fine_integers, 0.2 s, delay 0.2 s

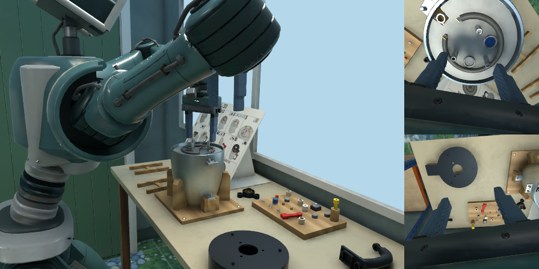R 290 -246 1126, 2 1 -100, -17 99 0, 68. L 381 42 991, -1 0 -100, -50 87 1, 72. Base. Camera -63 -829 1207, 45 87 -21, 89 -46 1
28952,-24645,112638,-2668,31104,86,6793,38133,4242,99064,8076,-30276,-67,7223,0,0,0

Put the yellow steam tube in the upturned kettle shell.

39036,-24904,106964,-1917,31148,118,1993,37424,10533,101853,8071,-30277,-111,7223,-19,-9,0
